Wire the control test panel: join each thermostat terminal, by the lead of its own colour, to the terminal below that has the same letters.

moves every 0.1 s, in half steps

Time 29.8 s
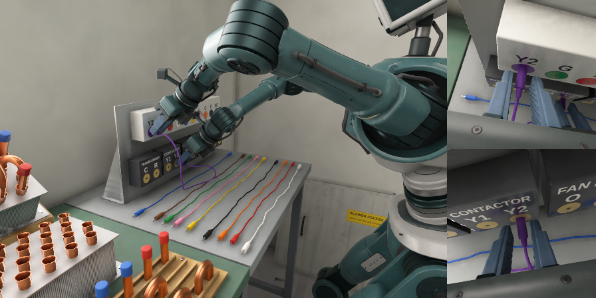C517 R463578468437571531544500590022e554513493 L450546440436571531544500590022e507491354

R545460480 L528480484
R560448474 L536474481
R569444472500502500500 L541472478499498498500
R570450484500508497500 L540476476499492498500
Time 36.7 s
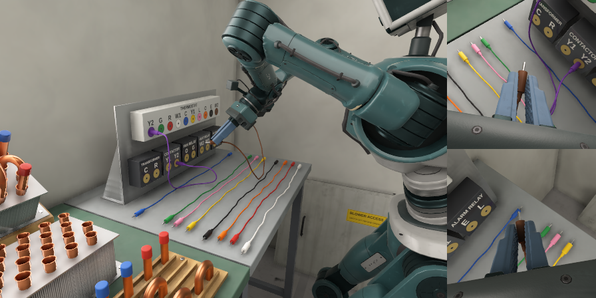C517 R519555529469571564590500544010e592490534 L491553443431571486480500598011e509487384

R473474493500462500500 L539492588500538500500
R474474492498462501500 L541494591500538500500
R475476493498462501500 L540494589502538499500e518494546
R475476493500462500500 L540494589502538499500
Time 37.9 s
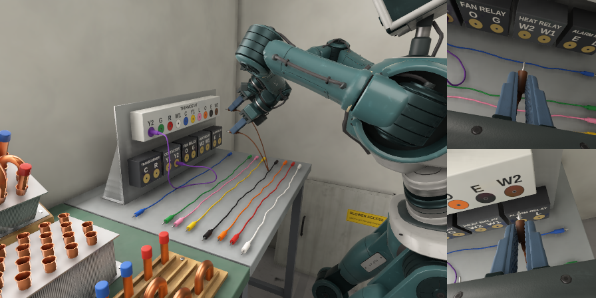C517 R504544527437571531544500590010e605490540 L503559492437571531544500590011e516494408

R480510507 L444562528
R481508509 L444562526
R481508509 L448558523
R483508507 L452552522
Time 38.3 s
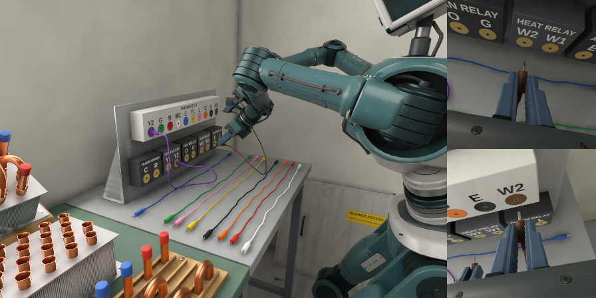C517 R499546528437571532545500590010e602491539 L492572498437571531544500590011e515504412

R487508507 L460544519
R489506505 L469534515
R492502503 L480524510
R496500501 L487514507
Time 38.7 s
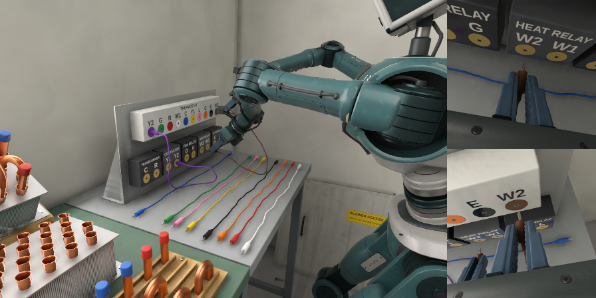C517 R497547529437571532545500590010e600492539 L485579501437571531544500590011e515511415

R498500501 L494506502
hold
L500500500
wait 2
L498500501
R497500500 L492498503
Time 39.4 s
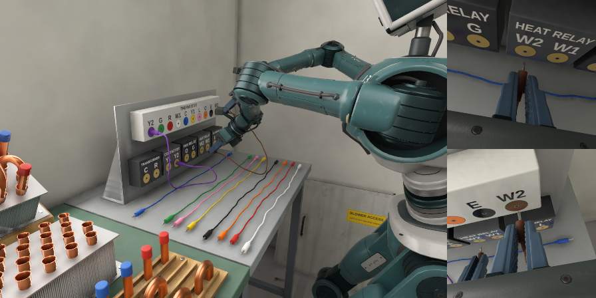C517 R497547529437571532545500590010e600492539 L485579501437571531544500590011e515512415

R492500503 L486498505
R488500504 L485500506
R486500505 L483500507
R485500506 L481500509
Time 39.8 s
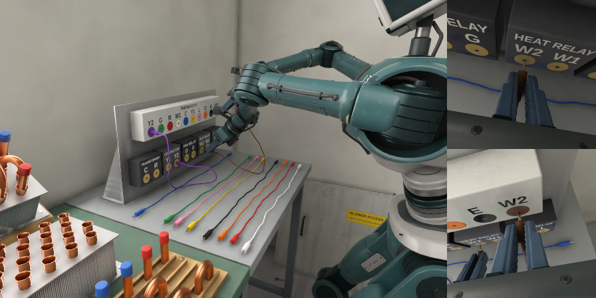C517 R495547530437571532545500589010e598492538 L482579502437571531544500590011e516513416

R481500509 L480500510
R480500510 L480498510
R478500511 L477500512
R477500512 L475500513
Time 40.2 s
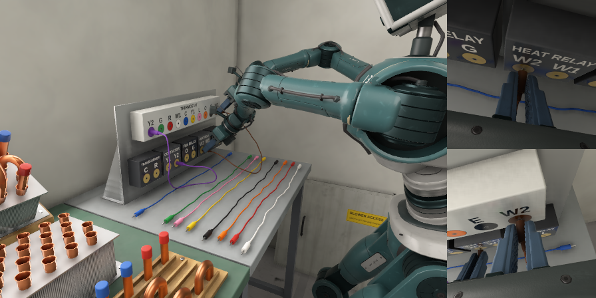C517 R493547531437571531545500589010e596493537 L479579503437572530544500590011e517514417

R477502512 L473500514502502503500
R477500512 L475500513
hold
hold
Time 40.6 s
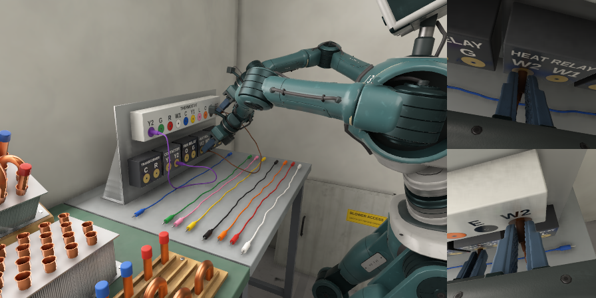C517 R492547532438572531545499589010e595493537 L478579504438572530544500590011e517515418

R484502509 L484500509
R489502505 L489500505
R497500502 L497500502
R502500499 L502500499
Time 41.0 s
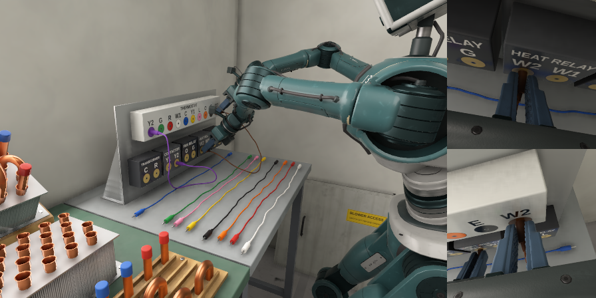C517 R492547532437571531545500589010e596493537 L478579504437571531544500590011e516514417

R502500499 L502498499
R502500499 L502498499
hold
hold
hold
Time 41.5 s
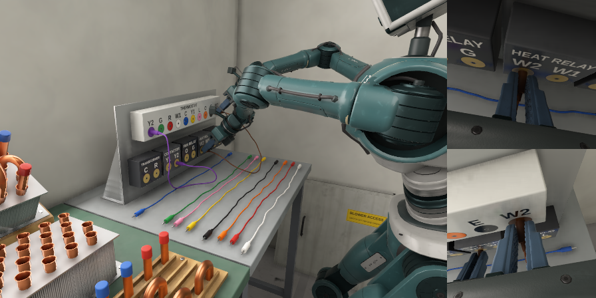C517 R492547532437571532545500590010e596493538 L478579504437571532544500590011e516514417

R502500499500500500511 L502498499500500500512
R500500500 L500498500
hold
hold
hold
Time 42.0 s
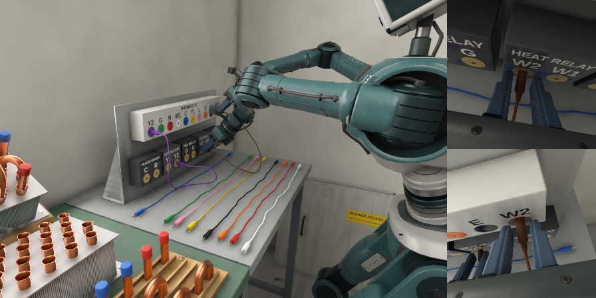C517 R492547532437571532545500590021e596493538 L478579504437571532544500590023e516514417

hold
hold
R503498498 L508494497
R508494497 L515484494
R515488494 L527468486
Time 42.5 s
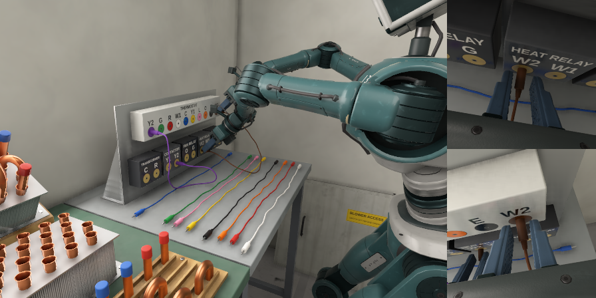C517 R493547531437571532545500590021e597493538 L480578503437571532544500590023e516512416

R520486490 L539456479
R528480487e521484502 L551444475
R533478484e528482504 L559434469
R535476484e528484504 L566426465500498500500
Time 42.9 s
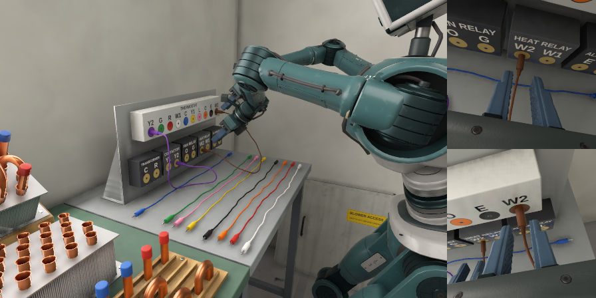C517 R498543528436570532544500590021e601490539 L491566498437571532545500589023e515502411

R535478487500502500516 L562428460499496498515
R536486489499504498500 L548440450497494500500
R536492491500508500500 L527452438498492501500
R535504497502514499500 L503468426500486500500
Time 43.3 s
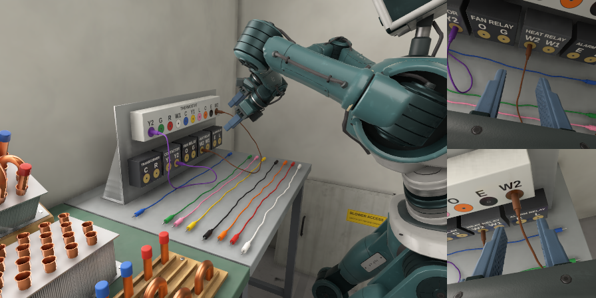C517 R506539526437570533547500588037e607488540 L501553487435570529541500591038e515491404

R534512500502518499500 L483482416499482498500
R535520504499520498500 L468496405499478498500
R536524506500522500500 L458504397500476500500
R535526507500522500500 L455506397500476500500
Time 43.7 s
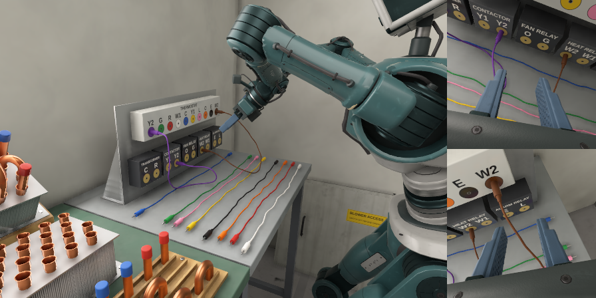C517 R514543526443570542560500580037e608488540 L495551467432571520527500596038e510487390

R534526505500522500500 L455506397500476500500e489488427
R535526507500524500500 L455506397498476501500e490492425
R535526507502524499500 L456506398497478500500e492500424
R530528508500524497500 L453510401499476498500
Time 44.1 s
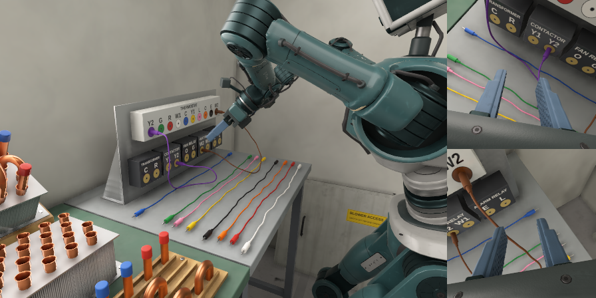C517 R521549528451570552573500569037e607489540 L486552445430571508511500599038e508486374

R524530510499524498500 L450514408500476500500
R513540515500524500500 L445526421500476500500
R498550521500524500500 L440538435498476501500
R479562525500522500500e449520488 L433554452498476501500
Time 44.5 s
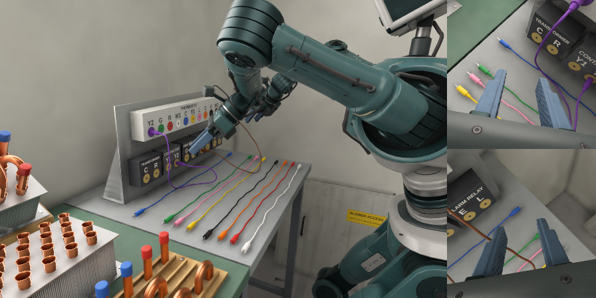C517 R524557531461571559584500555037e602492539 L474558428430571495493500600038e506490362

R467568529500522500500e442530485 L429564467500478500500
R456574532500522500500e441556491 L425574475500478500500
R452576532500524500500e439566487 L424576481500478500500e482558526
R455576533500524500500 L427576484500478500500e482566523
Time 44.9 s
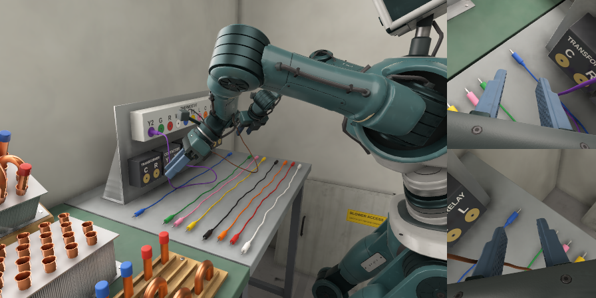C517 R516572538472571565592500540037e589502537 L458572422431571483476500597038e503500365

R455572530500520500500 L428574483500478500500e486564528
R460562527500516500500 L438562486501482502500e490554527
R466550522500514500500 L451548491501486502500e494540526
R479534515501510502500 L466532495500490500500
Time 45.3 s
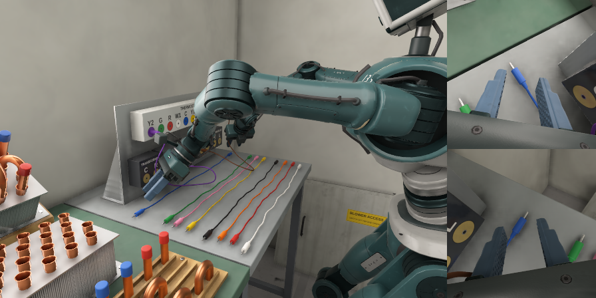C517 R507586544482571568596499526037e578512531 L445586418435571474462500593038e500512370

R489520508501506502500 L480520497500494500500
R494508505 L492510499
hold
hold
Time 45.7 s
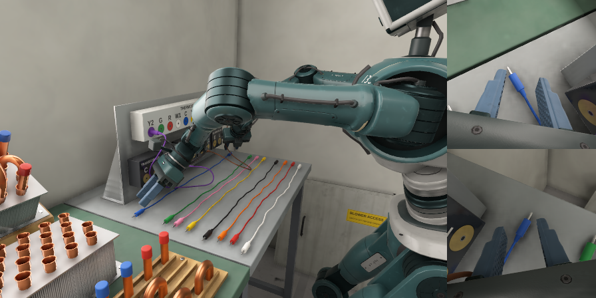C517 R505589545483570569597500524037e576514529 L442589418435571472460500592038e500514372

hold
R500502500
R500506503 L499506498
R497514507 L498512497500502500500
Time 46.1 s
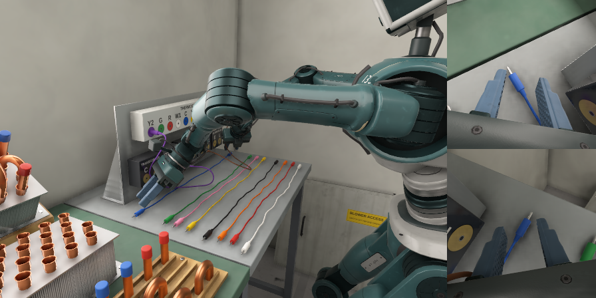C517 R505590545483570569597500524037e576515529 L442590418435571472460500592038e500515372

R495522514 L495522496500504500500
R493526515 L493528497
R494528512 L493528497500502500500
R495524506498498501500 L496524498
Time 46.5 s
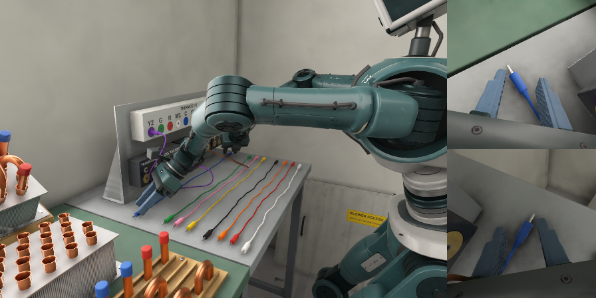C517 R504594548483570569597500524037e575518529 L441595417435571473462500592038e500518373

R497516502 L497516500
R498510501 L498512501
R498504501
hold
hold
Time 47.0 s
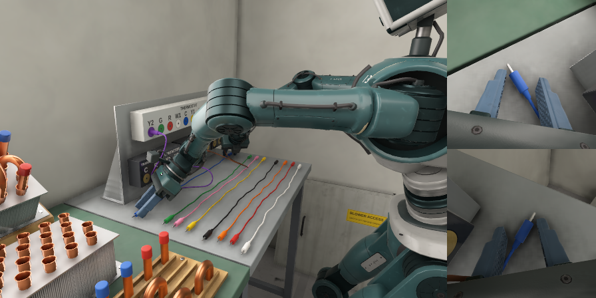C517 R504597548482571569597500525037e575520529 L440597417434571473462500592037e500519373

R498502501500500500462 L498504501499502498463
hold
hold
R497502500500500500500
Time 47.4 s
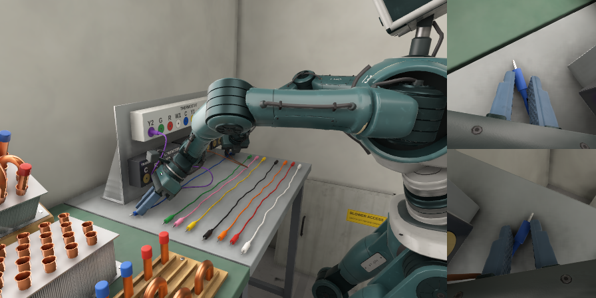C517 R504597548482571569597500525018e575520529 L440597418434571474463500593014e500519373

hold
hold
hold
hold
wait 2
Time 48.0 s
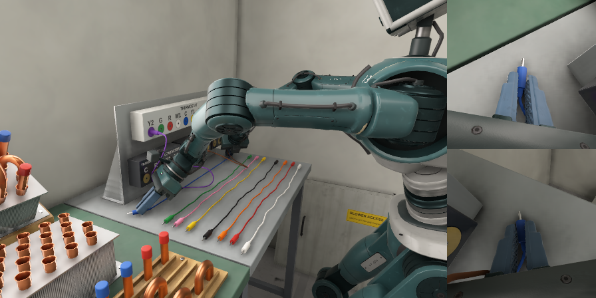C517 R503596548482571568597501525011e574519528 L440597418434571474463500593010e500519373

R511498502 L507498490
R524488495500498497500 L518488484500502500500
R541470485502494499500 L535470477498506501500
R557454476502490499500 L553454471498508501500
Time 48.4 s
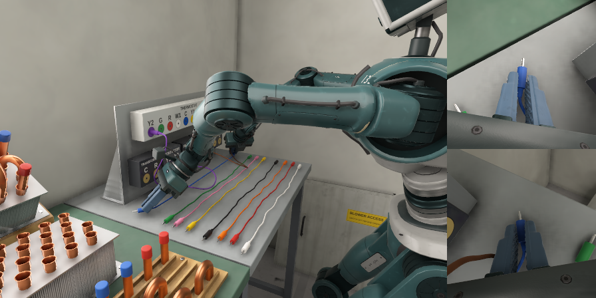C517 R508594545481571568596500527011e578516531 L445594416434571476465500594010e500516369

R567446469502490499500 L565446467500510500500e508464433
R571444466502488499500 L571442466499510498500e512474425
R575442463502488499500 L574440466497512500500e515476422
R573440462500488500500 L573438467498512501500e519472434
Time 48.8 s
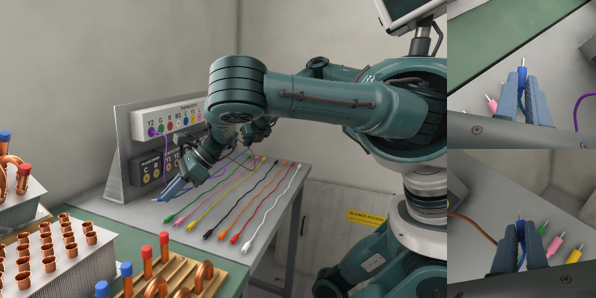C517 R522582537474571566593500536011e589507538 L460582410432571481473500596010e502509354

R563438457500488500500 L566438472498512501500
R546438452500486497500 L560438477500514500500
R519436442500482497500 L542434487500516500500
R495434432500480500500 L528434494499518498500
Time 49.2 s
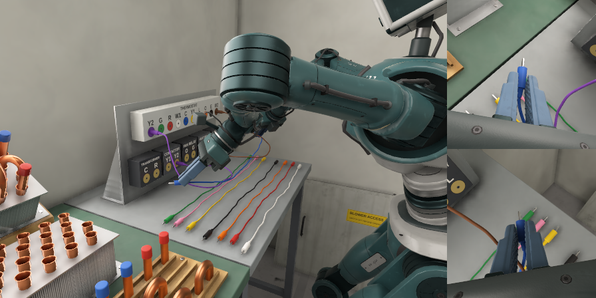C517 R531567524466571562588500548011e597499540 L473567405430571490486500599010e507503342

R473434426500480500500 L515434504499520498500
R459436423500480500500 L509436509500520500500
R446444423500478500500e458464459 L506450508500520500500
R436452425500478500500e454468457 L504466509500522500500
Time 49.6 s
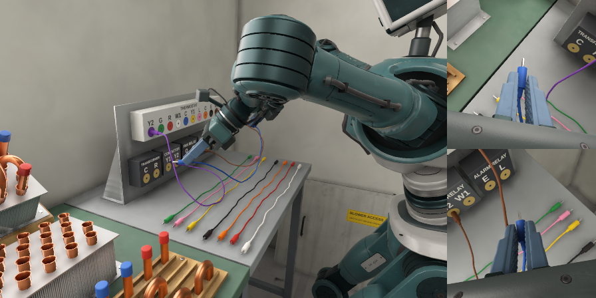C517 R523555510458571557581500559011e590491533 L475556406430571499499500600010e512499334

R427464427500478500500e450480455 L505484511500522500500
R420472430500478500500e449490453 L505496511500522500500
R415476431498478501500e450496452 L505502511500522500500
R415476431498478501500 L505504511500520500500
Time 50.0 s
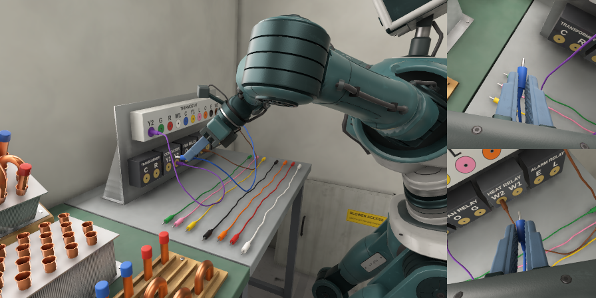C517 R504548493449571548569500572011e579488523 L476554409431571512517500599010e514500330

R415476431500476503500 L505506511500520500500
R417478434501478502500 L504508512500520500500
R427484447501480502500 L495516516502518499500
R438490459498482501500 L480524524502516499500
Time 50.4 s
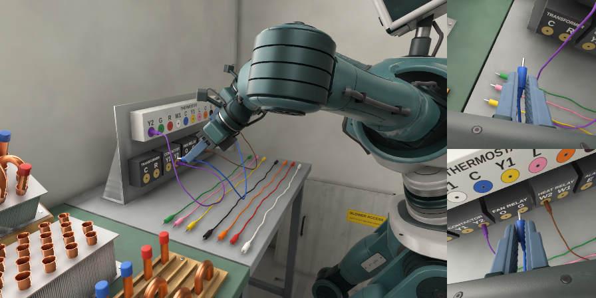C517 R489544481443571542558499581011e569489512 L476556411433571521529500596010e515502327

R450498479498486501500 L465536533500514500500
R461504494500490500500 L452548540500510500500e474506539
R470510502500492500500 L446554542501508502500e471508546
R472510506500492500500 L443554541501508502500
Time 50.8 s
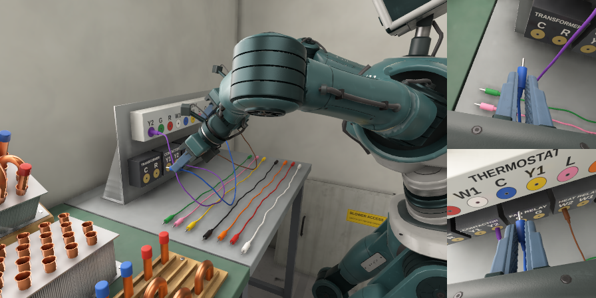C517 R479545479439571536551500586011e566492509 L465567420435571527538500593010e510504334

R474508504501492502500 L445552540500508500500
R476508505500492503500 L449548539500508500500
R478508504498494501500 L456542534500508500500
R482506503500494500500 L464534529
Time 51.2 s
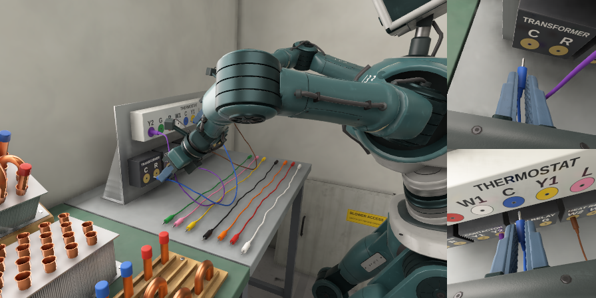C517 R474547480437571533546500589011e565494509 L455577428436571530543500590010e505508344

R488504501 L474524519501504502500
R493504500500496500500 L484514512
L492506506
hold
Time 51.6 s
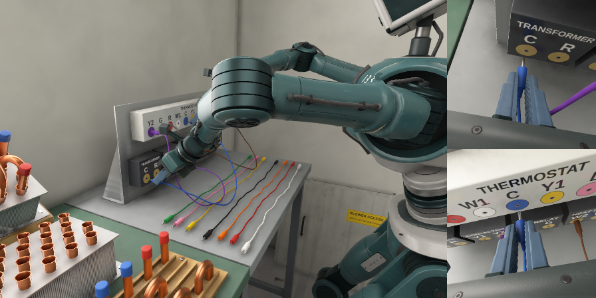C517 R473547480436571531544500590011e565495509 L451580430436570531544500590010e504510348

hold
hold
R498498501 L498498501499502498500
R497498502 L496498501499506498500
R492498503 L491498504500506497500
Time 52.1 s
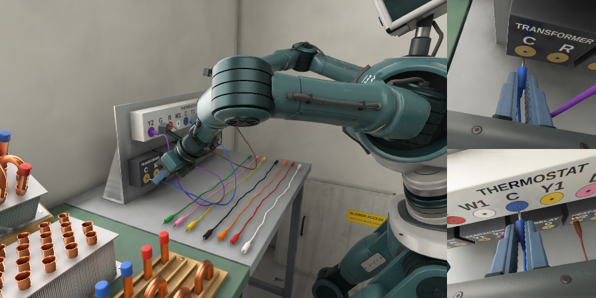C517 R472547480436571531544500590011e565495509 L451579431437571532546500589010e504510348

R491498504 L488498504502506499500
R489498505 L487496507500506500500
R489500505 L489498505
R491500504 L492500506
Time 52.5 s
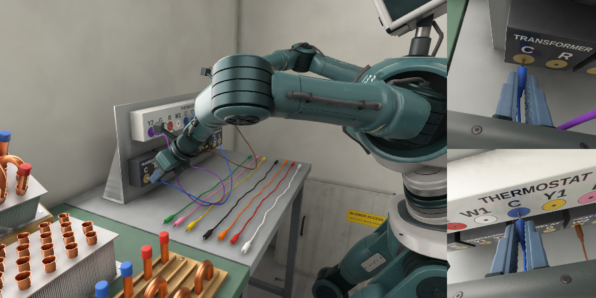C517 R470547481437571531544500590010e564496508 L449579432439571534549500587010e504509349

R494500505 L492500503
R494500505
hold
hold
R492500506 L495500504
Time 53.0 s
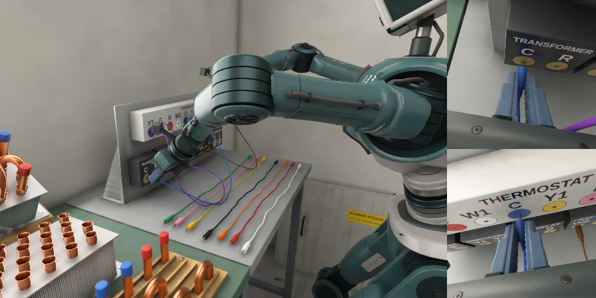C517 R470547481437571531544500590010e564496508 L448579432439572534549500587010e504509349

R489500505 L492500506
R484500509 L486500508
R483500510 L484500509
R477500512 L481498511
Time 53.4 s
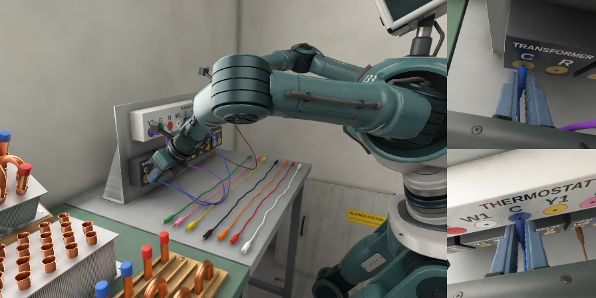C517 R469547482437571531544500590010e563497507 L447579432439572534549500587010e503509351

R472500516 L477500512
R471500514 L475500513e498494514
R475500513 L478498511
L478498511
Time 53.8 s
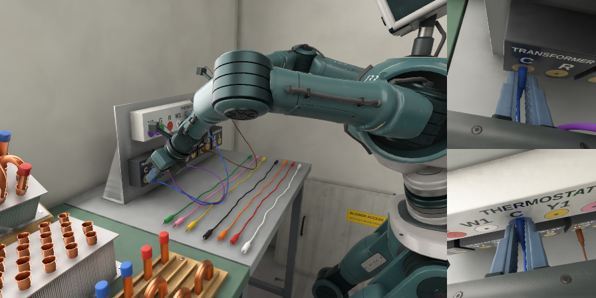C517 R468547482438572531544499590010e562498506 L446579433440573533548500587011e503508353

hold
hold
R483500510 L484498509
R489500505 L491498504
R497500502 L497498502502502503500
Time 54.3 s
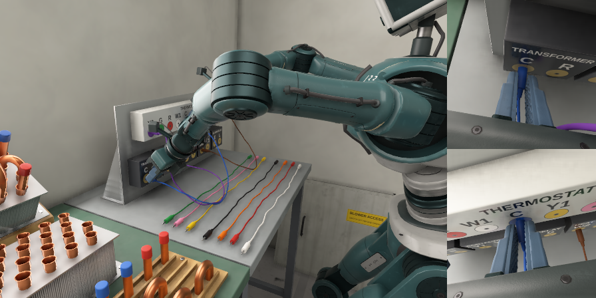C517 R468547482438572531544499590010e563497507 L446579433440573533548500587011e503508352

R503500500 L503498500
R504500499 L503498500
hold
hold
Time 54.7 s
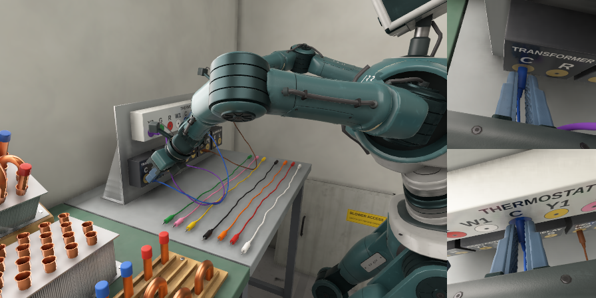C517 R468547482436571531544500590010e563497508 L446579433439572534549500587011e503508351

R503500500500500500511 L503498500500502500511
R500500500 L500498500
hold
hold
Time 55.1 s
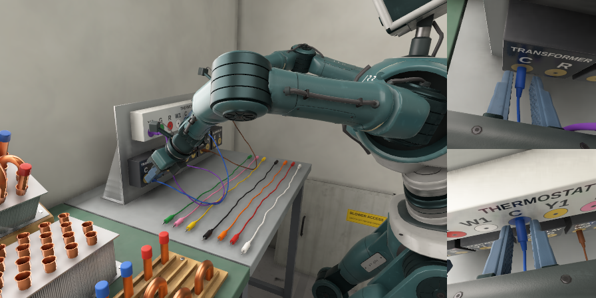C517 R468547482436571531544500590021e563497508 L446579433440572535550500587022e503508351

hold
hold
hold
hold
R506496498500502500500 L509490496500496500500
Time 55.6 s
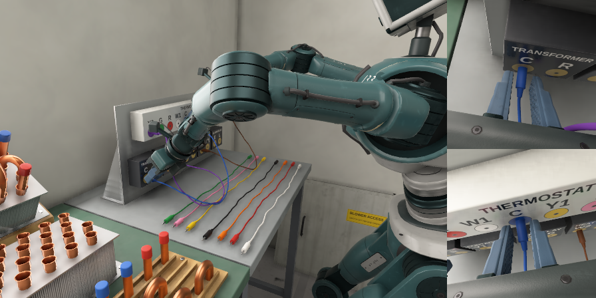C517 R468547482436571531544500590021e563497508 L446579433440572535550500587022e503508351

R512492496500506500500 L522476489500494500500
R521484492500510500500 L541454478500492500500
R529478486499512498500 L554438468500488500500
R534474483500514497500 L563426464499484498500
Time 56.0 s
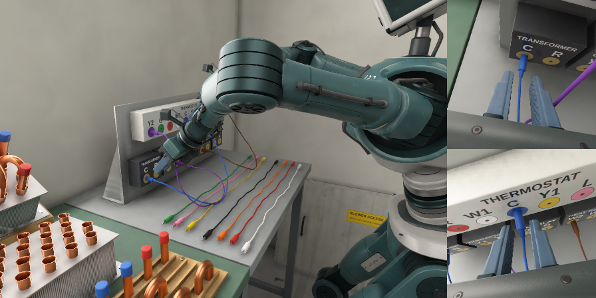C517 R472544481439571535549500587021e564494507 L454570429437572531544500590022e506504344

R537474483500514497500 L567422463499484498500
R539476486499516498500 L566424462499484498500
R541480495499518498500 L562432463499480498500e524464472
R544492513499522498500 L545450470499476498500
